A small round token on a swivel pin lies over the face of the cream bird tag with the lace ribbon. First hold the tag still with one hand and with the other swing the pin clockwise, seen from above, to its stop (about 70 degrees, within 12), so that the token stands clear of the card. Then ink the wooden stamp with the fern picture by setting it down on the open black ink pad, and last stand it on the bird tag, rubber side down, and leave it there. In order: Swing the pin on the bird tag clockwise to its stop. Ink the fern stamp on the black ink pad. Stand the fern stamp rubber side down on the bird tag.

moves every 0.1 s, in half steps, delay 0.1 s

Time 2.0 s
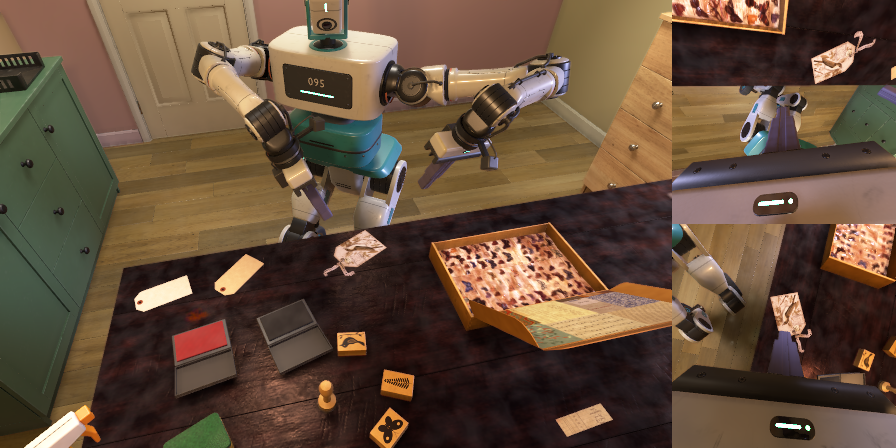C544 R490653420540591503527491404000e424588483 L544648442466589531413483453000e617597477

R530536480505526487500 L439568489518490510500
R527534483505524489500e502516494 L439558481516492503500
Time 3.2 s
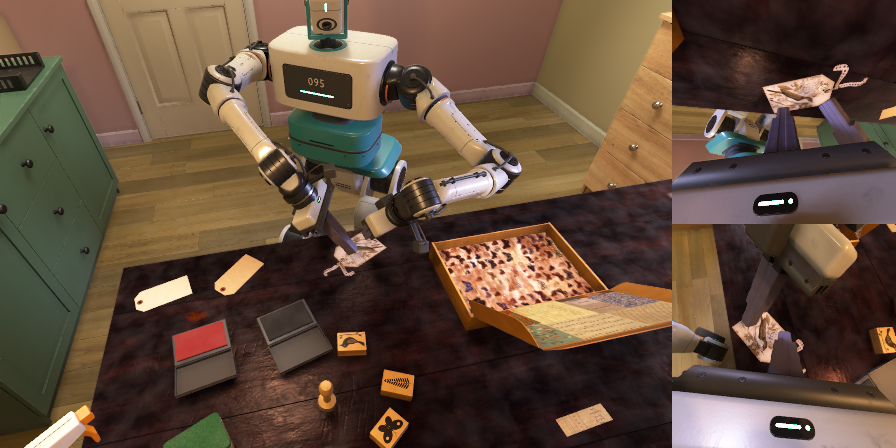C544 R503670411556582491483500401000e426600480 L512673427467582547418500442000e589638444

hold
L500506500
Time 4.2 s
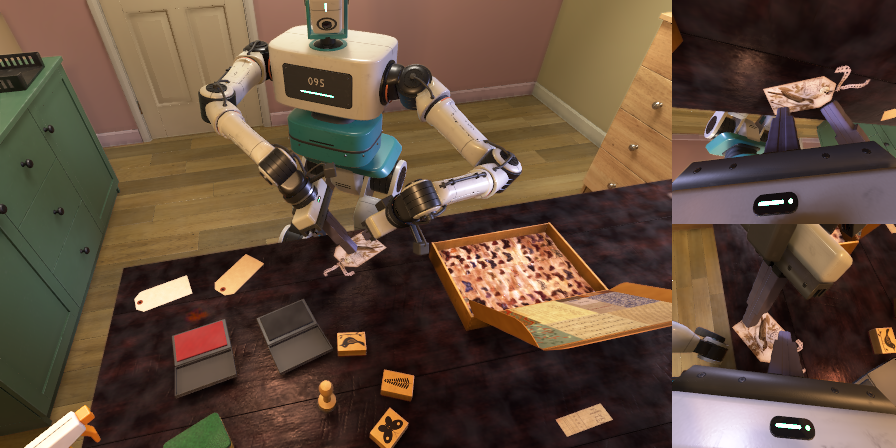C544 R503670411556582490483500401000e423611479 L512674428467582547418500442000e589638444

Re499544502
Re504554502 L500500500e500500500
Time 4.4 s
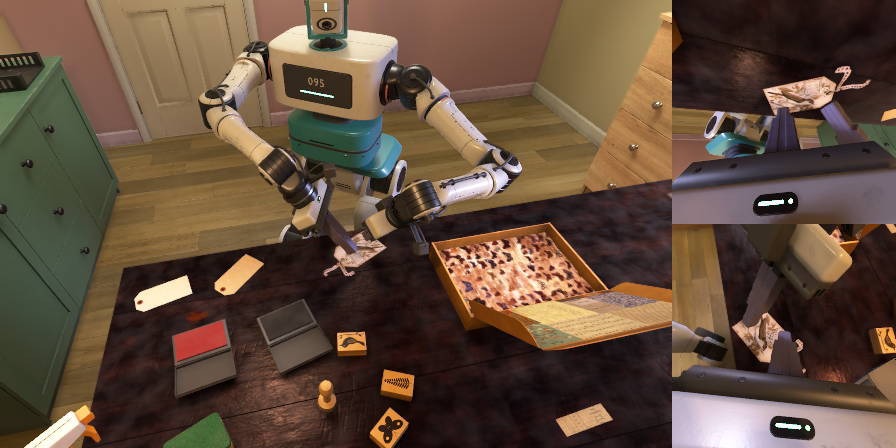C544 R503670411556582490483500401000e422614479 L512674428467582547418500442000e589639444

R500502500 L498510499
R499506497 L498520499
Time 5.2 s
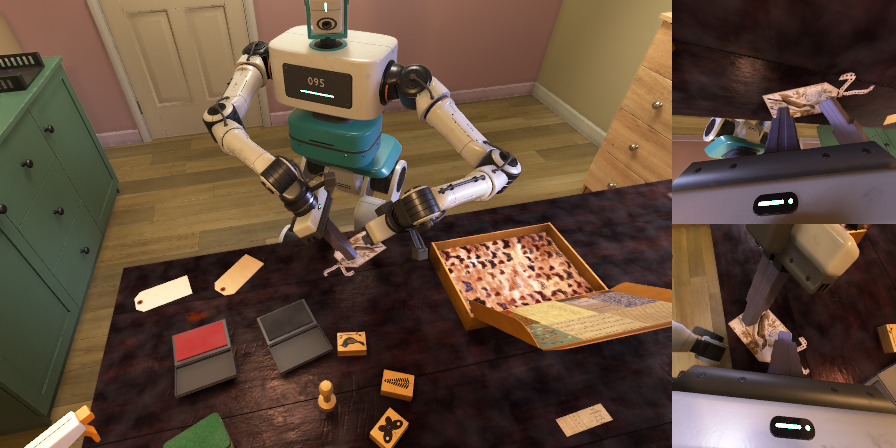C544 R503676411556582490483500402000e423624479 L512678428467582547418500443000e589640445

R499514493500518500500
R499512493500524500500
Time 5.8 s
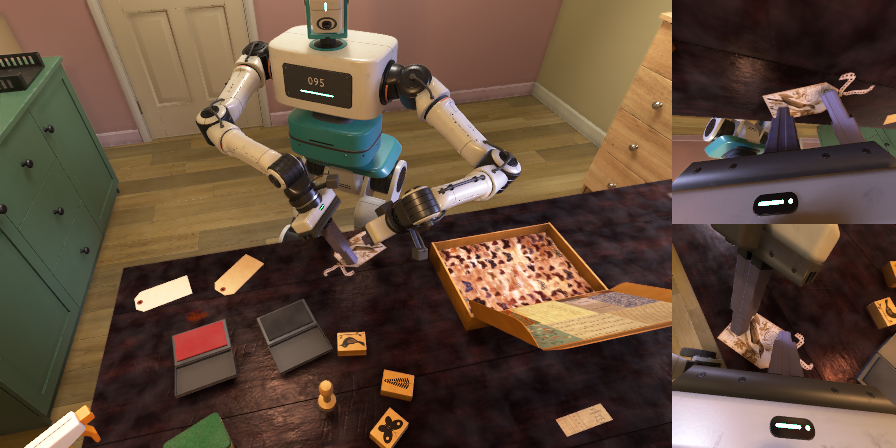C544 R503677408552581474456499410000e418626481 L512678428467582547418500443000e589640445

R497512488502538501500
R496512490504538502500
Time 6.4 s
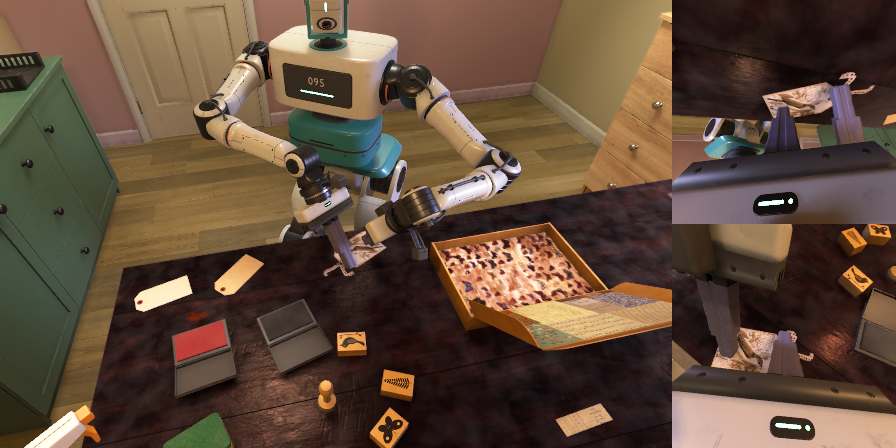C544 R502677405538581456424500435000e417622480 L512678428467582547418500443000e589640445

R491512490502538501500
R492512492502536501500
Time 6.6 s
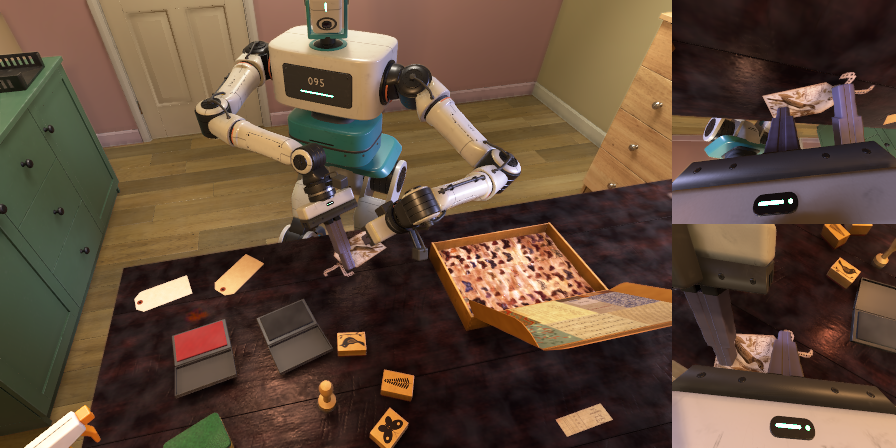C544 R501677404531581451416500446000e418621480 L512678428467582547418500443000e589640445

R492512492502534501500
R492512492502530501500
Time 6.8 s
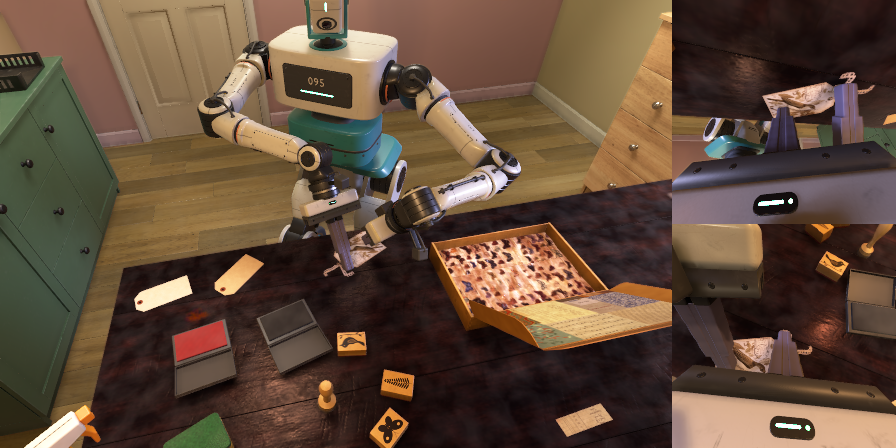C544 R500677403525581447409500458000e420620480 L512678428467582547418500443000e589640445

R494512493502522501500
R495512496502516501500
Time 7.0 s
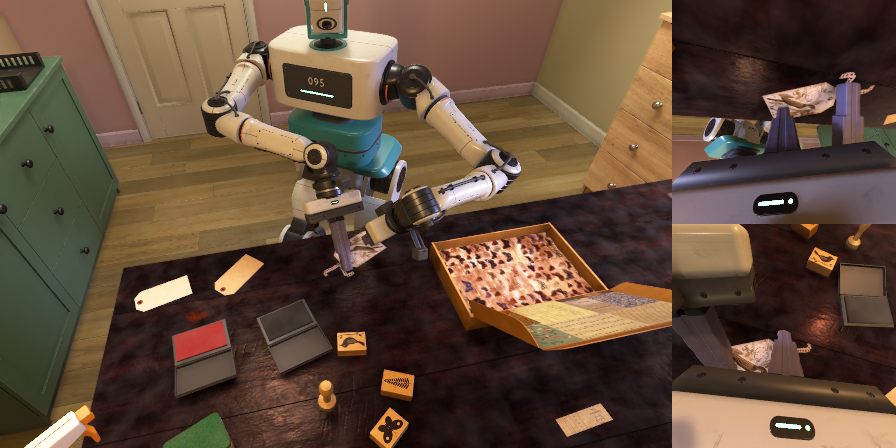C544 R500677403519581445406500467000e423619479 L512678428467582547418500443000e589640445

hold
R497512497
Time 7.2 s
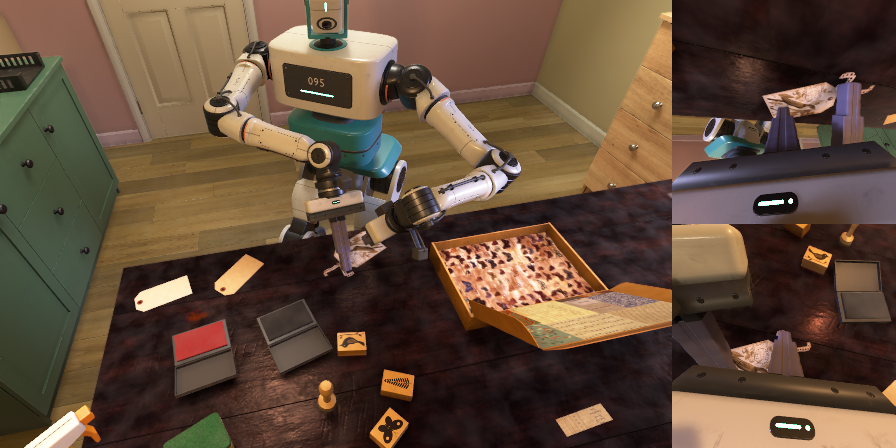C544 R500677403516581444404500471000e424619479 L512678428467582547418500443000e589640445

hold
hold
R496506498502502501540 L501508498498500499540
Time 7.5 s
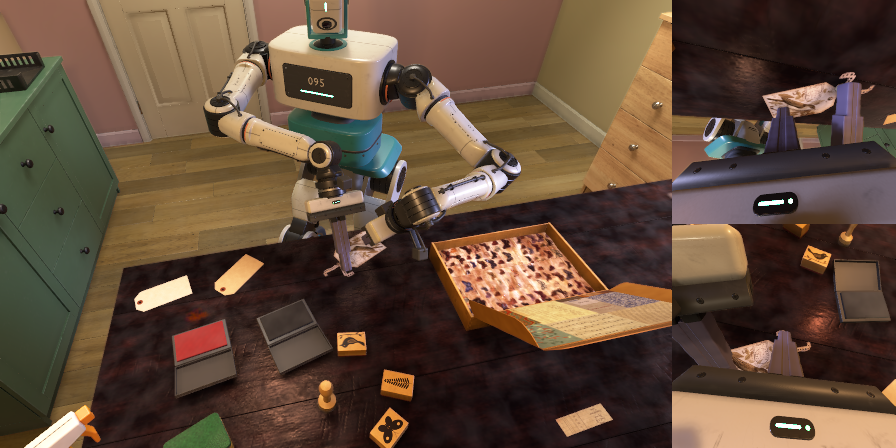C544 R500677403516581444404500471000e424619479 L512678428467582547418500443000e589640445

R492496499502502501540 L502500494498500499540
R480480507502500501540 L503484484494504498540
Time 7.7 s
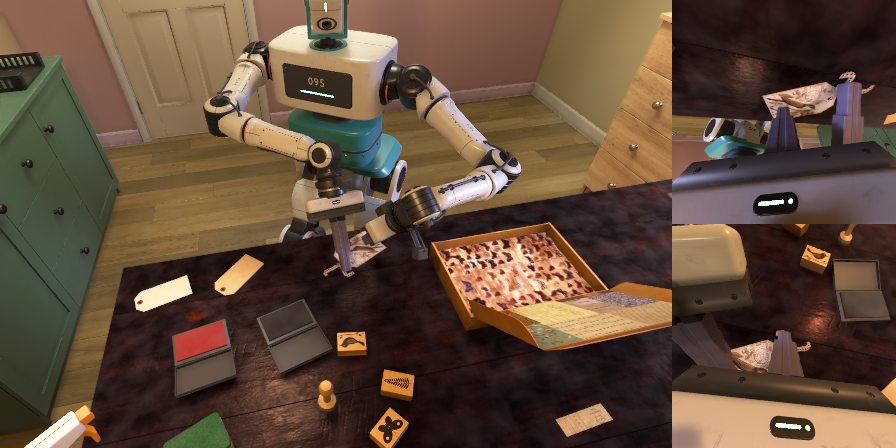C544 R499677403516582444404500472000e424619479 L512678428467582547418499443000e589640445

R466462514500500500540 L502470470488508497540e486478481
R444456524500500500540 L505466452482510497540e484462476
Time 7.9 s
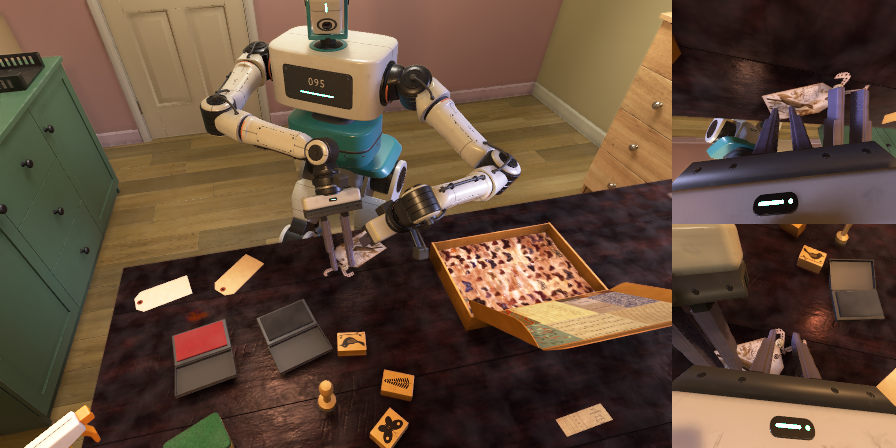C544 R497675403516582445404500472040e422618479 L513676425468583546417499444029e588639444

R427460534500500500540 L509472437476514494540e482456475
R414470539500500500540 L508484425473518493527e476458475
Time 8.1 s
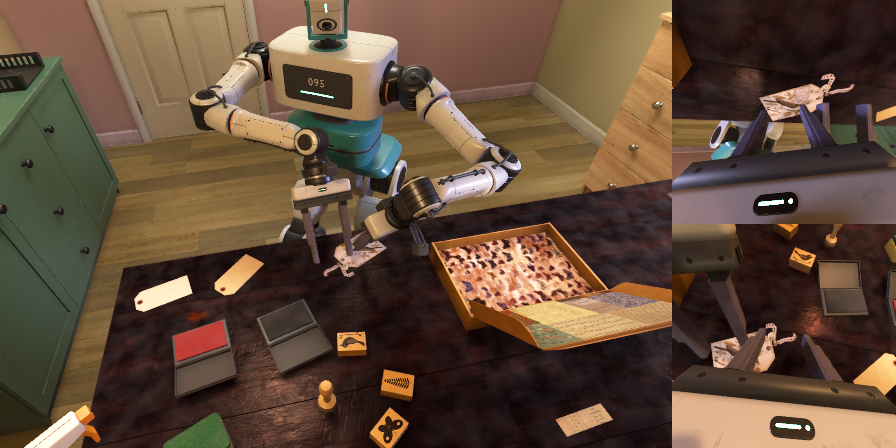C544 R490670406516582444404500472078e416615480 L514672419471587541415496448068e587635441

R408478543503500499540 L508492419472518495500e475462476
R403480544 L511496418470518494500e477472482
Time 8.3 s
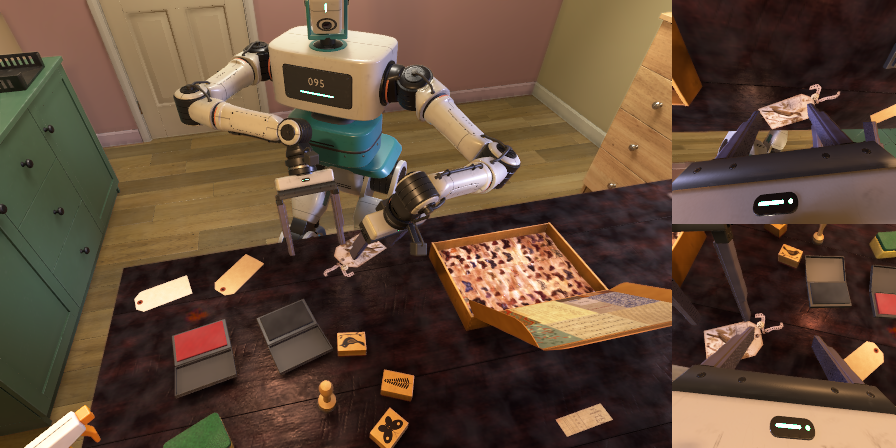C544 R480667411516581444404500472117e406613484 L514671411476591533411493455086e584631438

R401480545 L511498418470518494500e478482486
R402480546 L507496416469520496500
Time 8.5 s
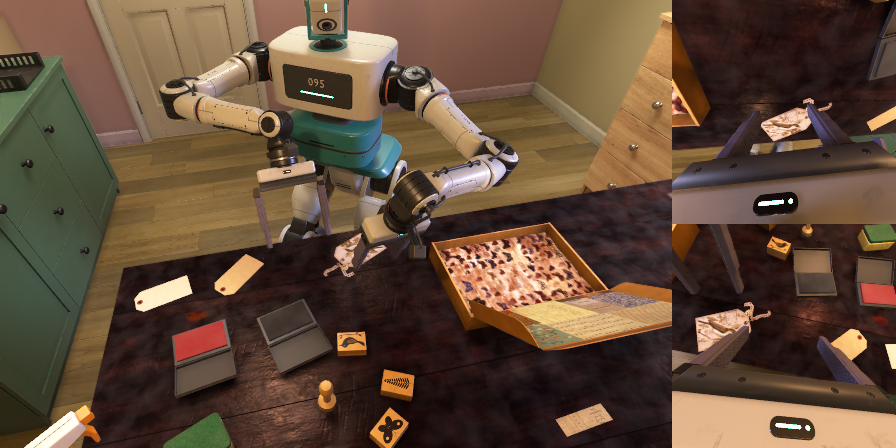C544 R470664416517582445404500472128e396612489 L516670402480595525408491462086e581627436

R402480546 L508496414469520496500
R402480546 L509496417468518493500
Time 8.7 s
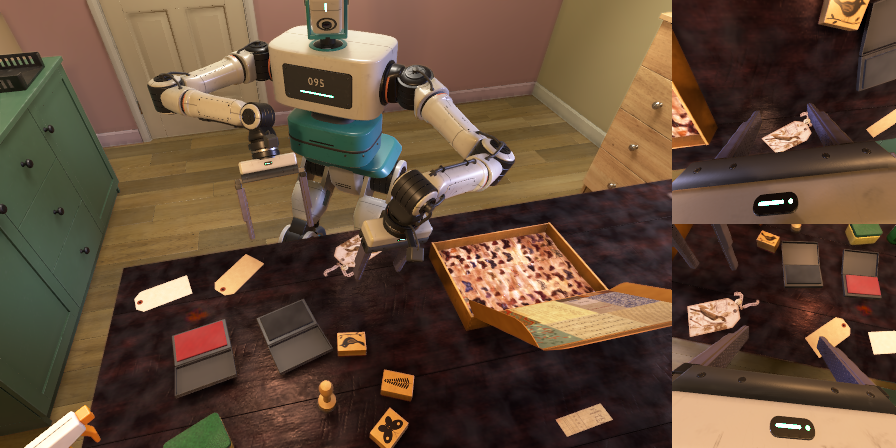C544 R459662421517582445404500472128e387611496 L516670393483597516405488471086e578626435

R403482544 L509496417468518493500
R414484539 L507494416469518496500
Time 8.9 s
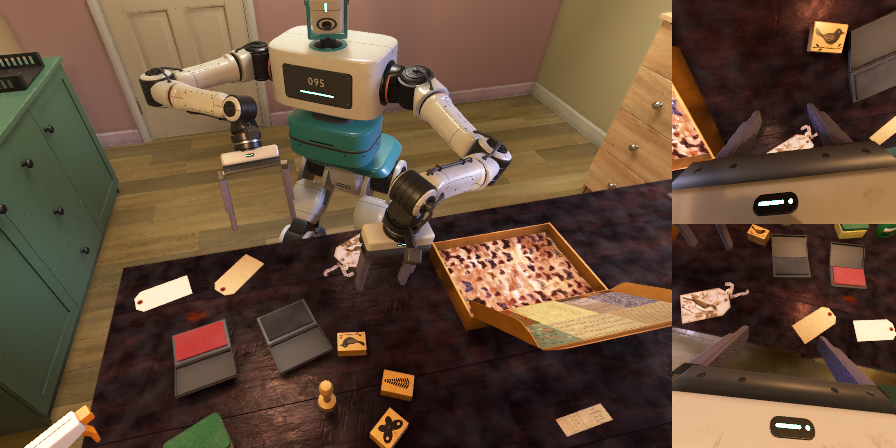C544 R449660426517582445404500472128e378611504 L518669384487599505403488479086e576624433

R427486534e456492568 L508494414469518496500
R449490524 L508494414468518493500
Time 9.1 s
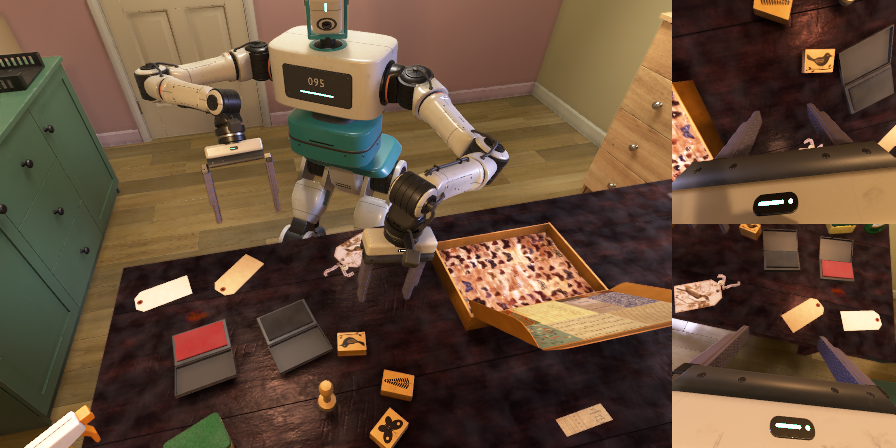C544 R440658430517582445404501472128e372611513 L518668375488599496402488487086e574623432

R468494515 L505492415468520493500
R484498506 L505492415469520496500
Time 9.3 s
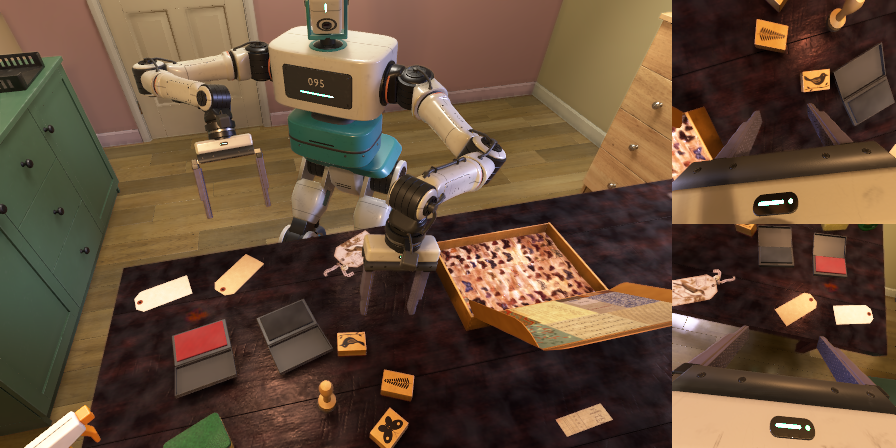C544 R435657432517582445404500472128e369610519 L519667365490598485401489495086e572622432

L505494415469518496500
R500500500 L505494415469518496500
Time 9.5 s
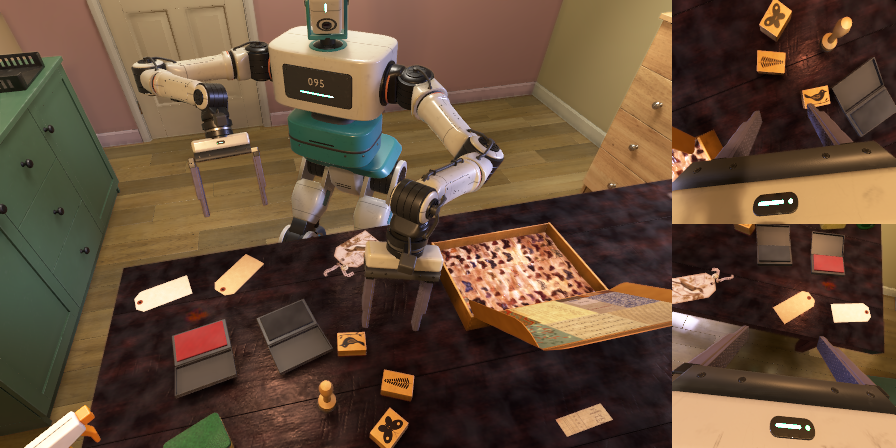C544 R433657433517582445404500472128e368610521 L520667356490596475400491504086e570622431

L505494417470518494500
L505500426472516495500
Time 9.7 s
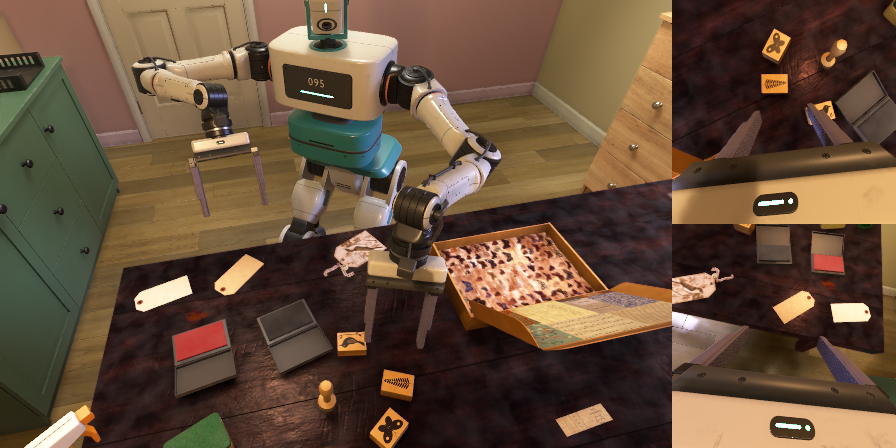C544 R433656433516582445404500472128e368610521 L521666347490593466401494512086e569622430

L503506436476514496500
L502510455481510498500
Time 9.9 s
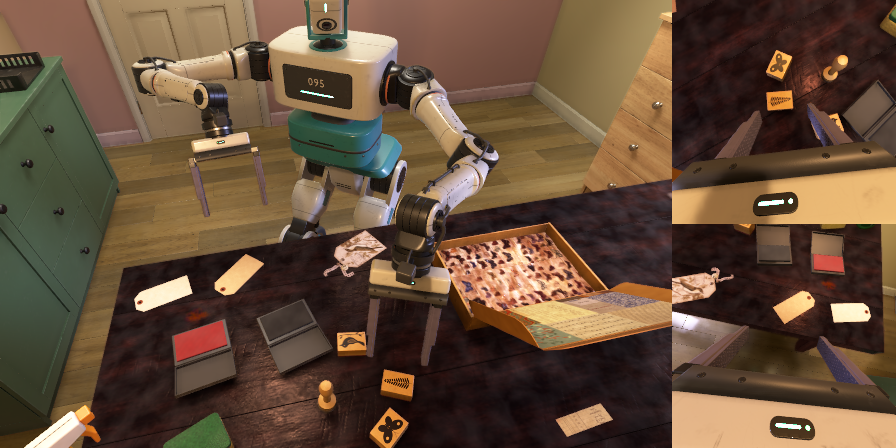C544 R434656433516582445404500472128e368610520 L521666339490590457402498518086e567622430

L501508472487506499500
L501504487
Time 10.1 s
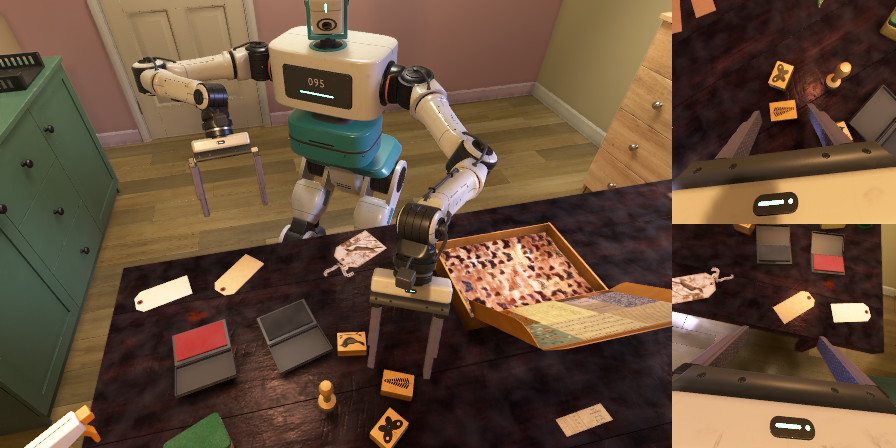C544 R433657433516582445404500472128e368610520 L522667335489587452402500522086e567623430

hold
hold
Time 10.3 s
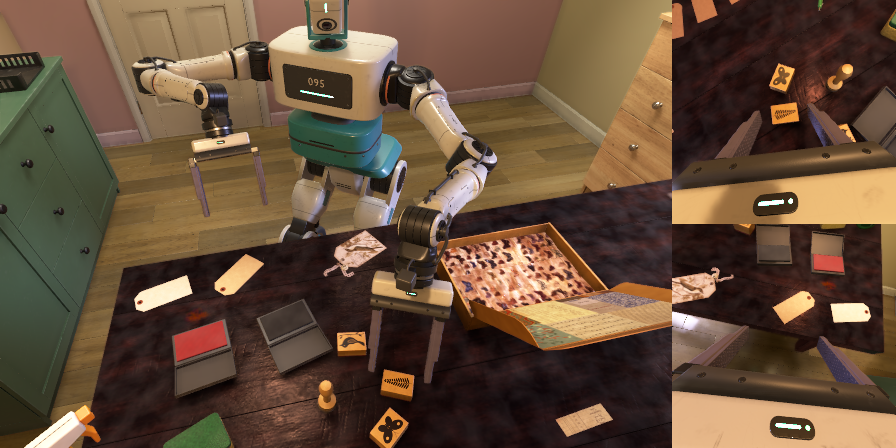C544 R434656433516582445404500472128e368610520 L522667334489587451403500522086e567623430

hold
L499508497
L498516495
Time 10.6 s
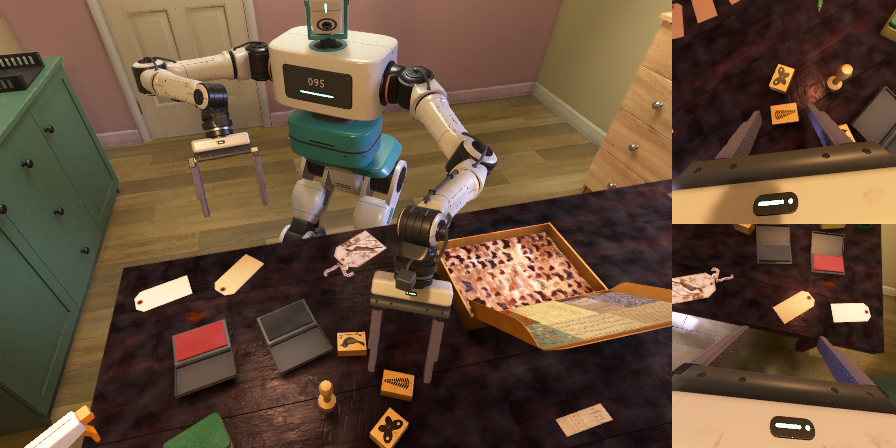C544 R434656433516582445404500472128e368610520 L522667334489587451402500522086e567623430

L497524492
L498530490
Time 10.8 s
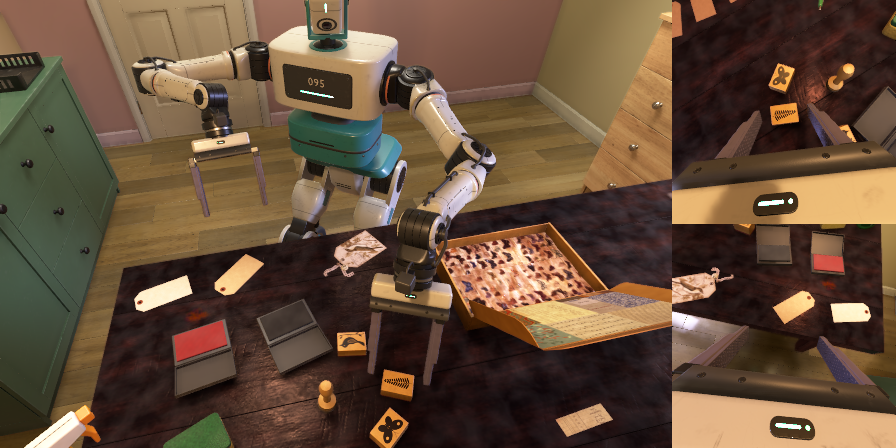C544 R434657433516582445404500472128e368610520 L521669334489587451402500522086e566624430

L499534491
L497530492
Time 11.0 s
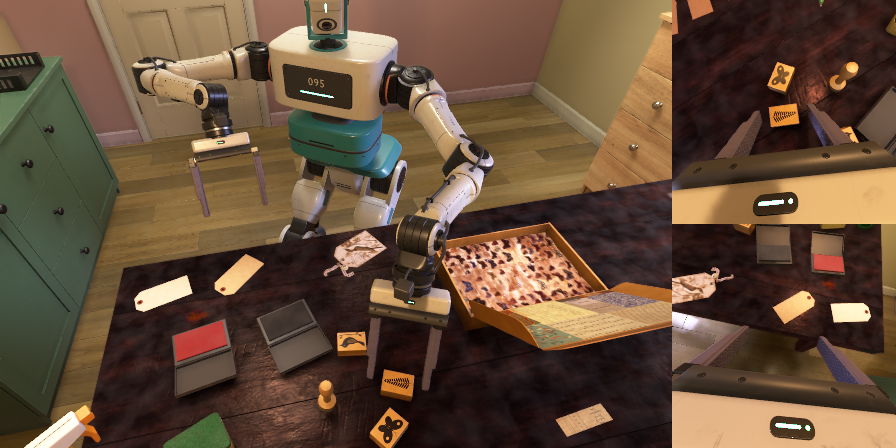C544 R434657433516582445404500472128e368610520 L521672332489587451402500522086e565625430

L498520495
L499510497
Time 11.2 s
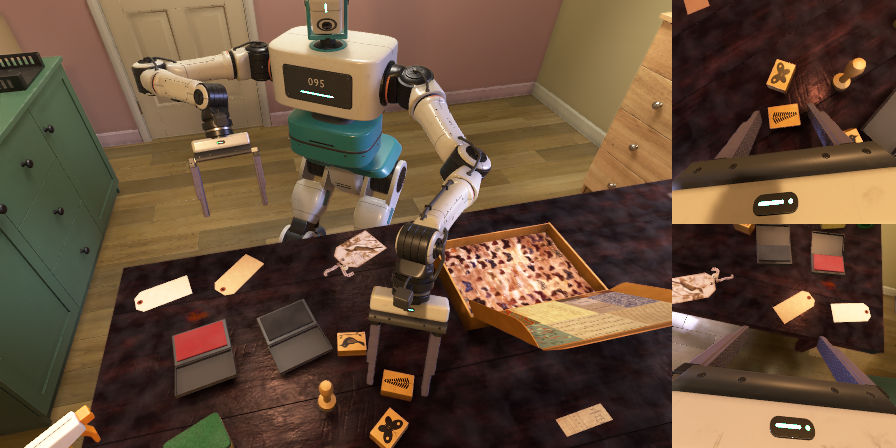C544 R434657433516582445404500472128e368610520 L521676332489587451402500522086e564626430

L501504498
hold
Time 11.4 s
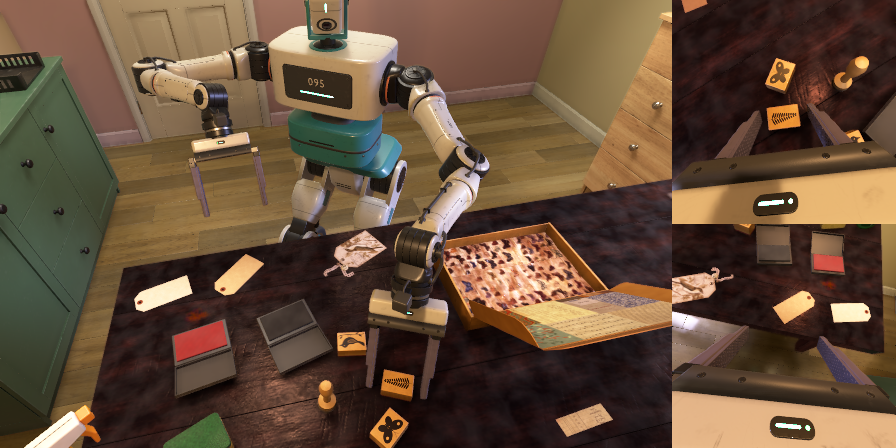C544 R434657433516582445404500472128e368610520 L521677331489587451402500522086e564627430

hold
L500500500500500500460
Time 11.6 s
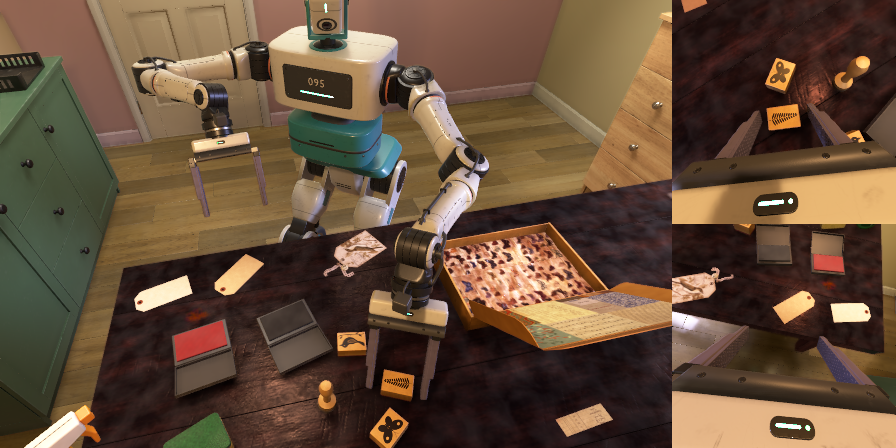C544 R434657433516582445404500472128e368610520 L521677331489587451402500522086e564627430

L500500500500500500460
L500500500500500500460
hold
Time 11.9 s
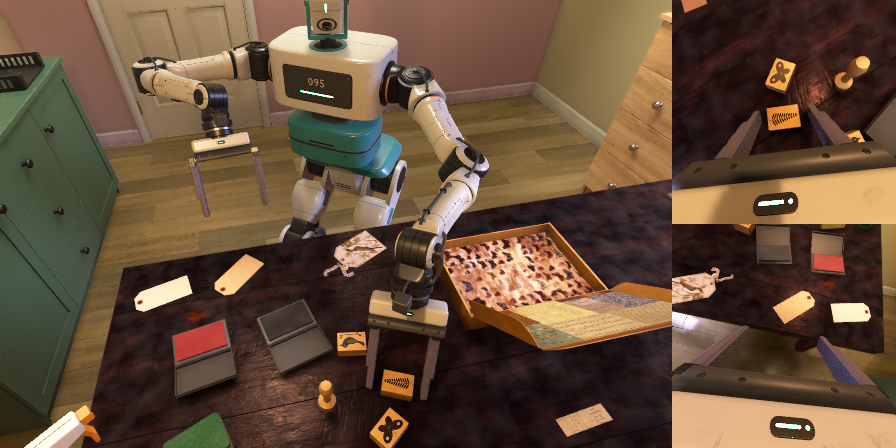C544 R433657433516582445404500472128e368610520 L521677331489587451402500522078e564627430

L500500500500500500460
L500500500500500500490
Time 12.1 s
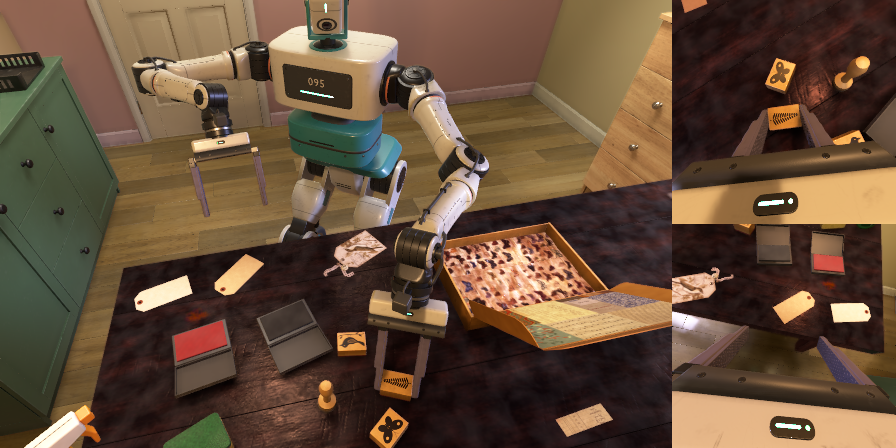C544 R433657433516582445404500472128e368610520 L521677331489587451402500522055e564627430

L500500500500500500490
L500500500500500500490
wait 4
L499492502
L497482503
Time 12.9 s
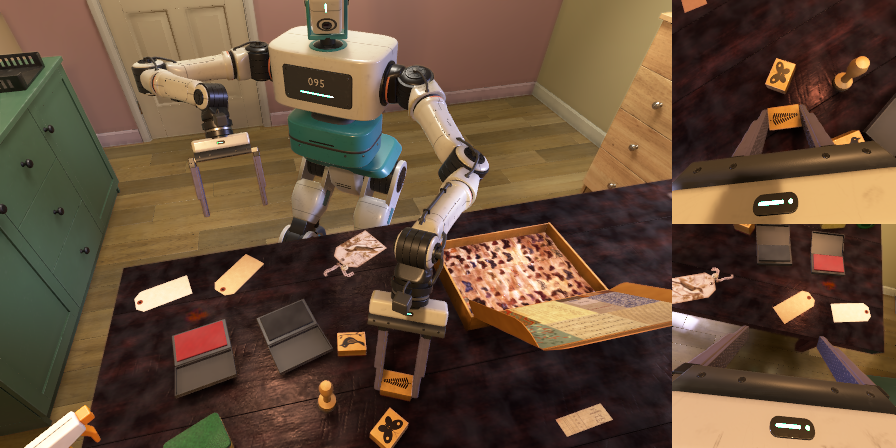C544 R434657433516582445404500472128e368610520 L521677331489587451402500522055e564627430

L491466507500498500500
L482454512500494500500
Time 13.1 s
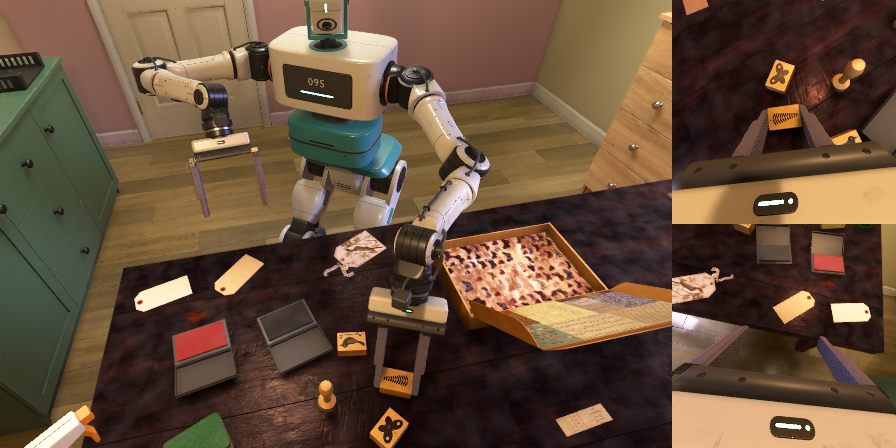C544 R434657433516582445404500472128e368610520 L520674332489587451402500522055e564626430

L464452524500490500500
L448460535500486500500e485480494
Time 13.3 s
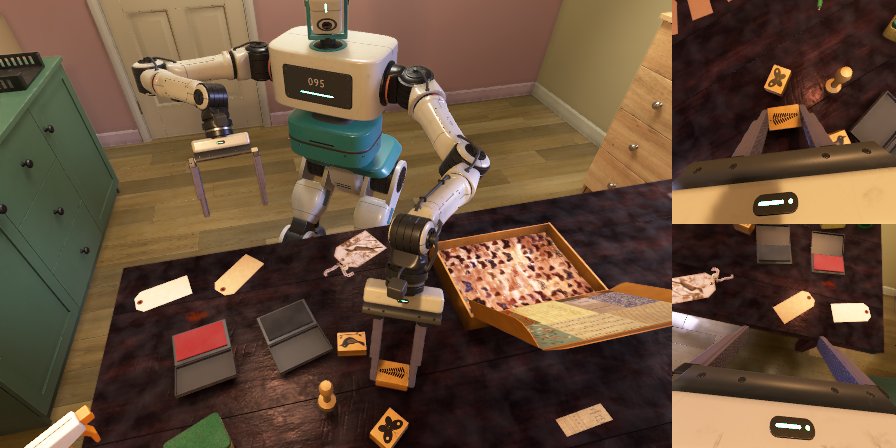C544 R433657433516582445404500472128e368610520 L518669333491587451402500519055e563625429

L431476545500480500500
L422490552502478501500
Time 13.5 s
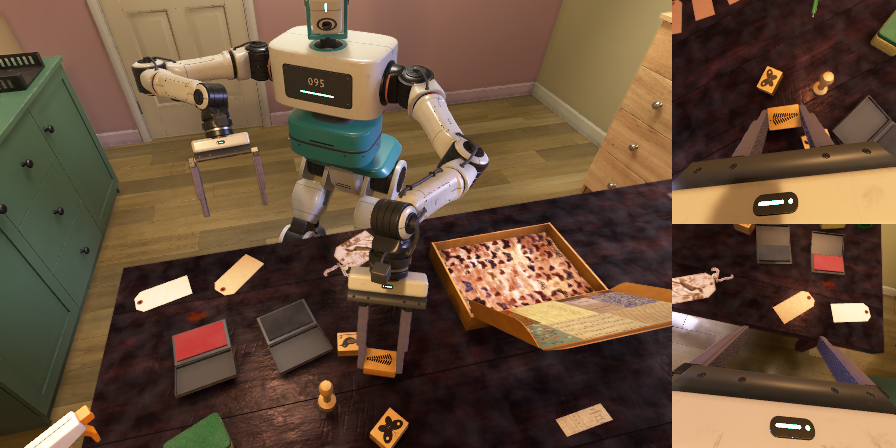C544 R433656433516582445404500472128e368610520 L511665337494586450401500513055e562623429

L416498555502478501500
L415500557500476500500
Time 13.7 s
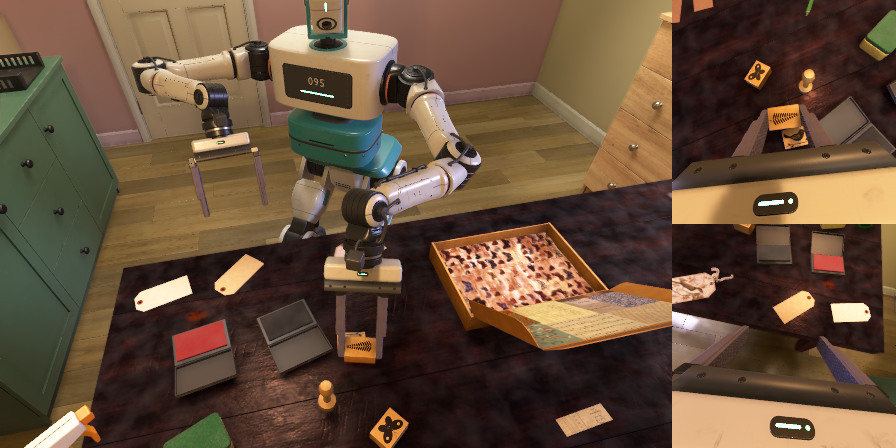C544 R433657433516582445404500472128e368610520 L502664343498587450400500504055e558622428

L415500557500476500500
L415500557500476500500
